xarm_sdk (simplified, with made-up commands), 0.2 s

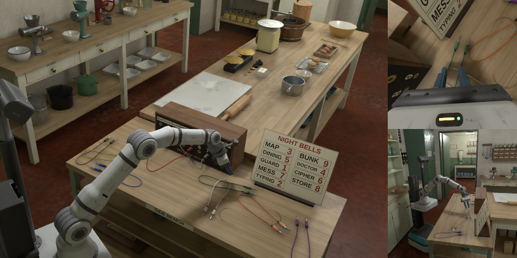R 822 -46 102, 42 -24 -88, -50 -87 -1, 27. Base. Camera -282 -1109 1297, 53 65 -54, 80 -60 6
arm.set_servo_cartesian([822.5, -46.0, 101.8, -179.6, -28.8, -30.2])
arm.set_gripper_position(206)
base.move(0.0, 0.0, 0.0)

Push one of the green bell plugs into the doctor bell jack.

arm.set_servo_cartesian([839.4, -91.9, 90.4, -179.8, -29.4, -44.9])
